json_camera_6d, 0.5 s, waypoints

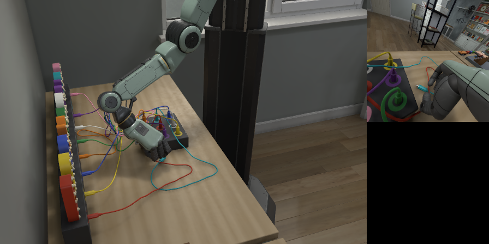R -99 117 1323, 13 70 70, 86 27 -44, 10, tips 23 36 129, 23 78 131, 8 52 90, -14 49 80. Base. Camera 840, -1 -85 -53
{"arm": {"position": [-0.099, 0.117, 1.323], "rotation": [0.498, -0.655, 0.569, 0.858, 0.274, -0.435], "gripper": 0.010, "thumb": [0.023, 0.036, 0.129], "index": [0.023, 0.078, 0.131], "middle": [0.008, 0.052, 0.090], "ring": [-0.014, 0.049, 0.080]}, "base": [0.000, 0.000, 0.000]}

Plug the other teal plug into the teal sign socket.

{"arm": {"position": [-0.100, 0.120, 1.324], "rotation": [0.500, -0.653, 0.569, 0.857, 0.277, -0.435], "gripper": 0.010, "thumb": [0.023, 0.036, 0.129], "index": [0.023, 0.077, 0.131], "middle": [0.008, 0.052, 0.090], "ring": [-0.014, 0.049, 0.081]}, "base": [0.000, 0.000, -0.001]}
